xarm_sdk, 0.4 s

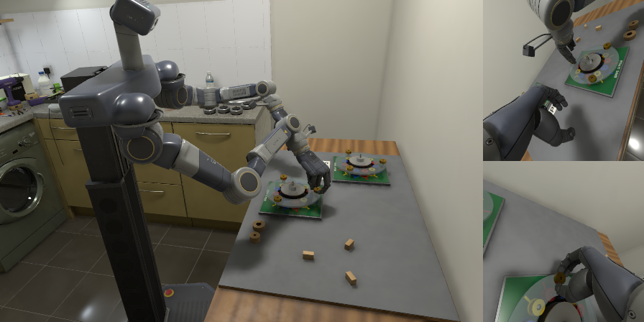R 586 -20 75, 1 0 -100, 69 -72 1, 19, tips 14 29 124, 24 63 125, 6 62 125, -10 43 56, -22 42 51. L 504 223 136, 0 0 -100, -64 77 0, 44, tips 16 -17 124, 23 -76 125, 6 -76 125, -9 -40 66, -21 -39 59. Base. Camera 345 -1016 707, -1 89 -45, 100 -2 -6
right.set_servo_cartesian([585.9, -19.8, 75.3, 179.6, -0.2, 43.6])
right.set_gripper_position(166)
right.move_thumb(13.5, 28.6, 124.2)
right.move_index(23.6, 62.9, 125.1)
right.move_middle(6.1, 61.7, 125.1)
right.move_ring(-10.4, 42.8, 55.9)
right.move_little(-21.8, 41.9, 50.9)
left.set_servo_cartesian([504.2, 222.9, 135.7, 179.8, -0.2, -140.0])
left.set_gripper_position(392)
left.move_thumb(15.5, -16.8, 124.3)
left.move_index(23.5, -75.9, 125.0)
left.move_middle(5.8, -76.2, 125.3)
left.move_ring(-9.5, -40.5, 65.7)
left.move_little(-21.3, -39.3, 59.4)
base.move(0.0, 0.0, 0.0)

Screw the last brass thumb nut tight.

right.set_servo_cartesian([586.8, -19.7, 75.0, 179.9, 0.0, 82.3])
right.set_gripper_position(247)
right.move_thumb(13.5, 24.6, 124.3)
right.move_index(23.4, 67.4, 125.2)
right.move_middle(6.1, 65.9, 125.2)
right.move_ring(-10.5, 42.4, 56.1)
right.move_little(-21.1, 41.1, 51.3)
left.set_servo_cartesian([504.3, 222.8, 135.6, 179.8, -0.2, -140.0])
left.move_thumb(15.4, -16.9, 124.3)
left.move_index(23.5, -76.1, 125.0)
left.move_middle(5.8, -76.4, 125.3)
left.move_ring(-9.5, -40.6, 65.6)
left.move_little(-20.8, -39.4, 59.0)
